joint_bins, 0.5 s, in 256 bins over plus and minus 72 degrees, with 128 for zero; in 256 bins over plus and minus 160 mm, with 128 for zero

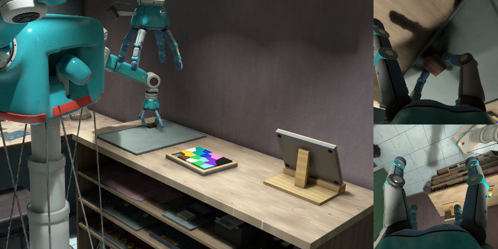R joints 108 59 -81 69 -69 105 124, 522 -294 504, 0 0 -100, 0 100 0, 126, tips 0 -73 123, 72 0 123, 0 72 123, -72 0 123. L joints -40 57 24 73 -107 67 18, 52 735 23, 0 0 -100, 49 87 0, 41, tips 0 27 123, 97 0 108, 0 -28 123, -95 0 110. Torso joints 579. Base. Camera 985 -1274 676, -33 90 -28, 93 36 5

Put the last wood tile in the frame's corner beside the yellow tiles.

128 128 128 128 128 128 128 255 128 128 128 128 128 128 128 128 128 128 128 128 126 129 129 130 129 129 129 48 128 124 127 124 128 131 128 134 126 132 128 132 128 128 128 128
